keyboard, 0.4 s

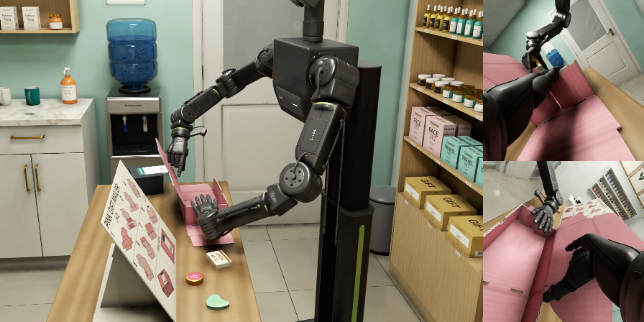R -202 644 1777, -5 99 -15, -3 -15 -99, 61, tips 13 -11 103, 12 89 104, 6 37 62, -8 34 56, -18 33 50. L -93 755 1615, -1 78 62, 25 61 -75, 24, tips 41 -89 63, 23 -121 81, 4 -129 86, -15 -122 82, -33 -104 71. Base. Camera 768, 0 32 95, 100 -1 0

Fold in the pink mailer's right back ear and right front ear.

R> d37 f16 w61 k2 e14 l2 x1 L> z5 little 0 -1 -1
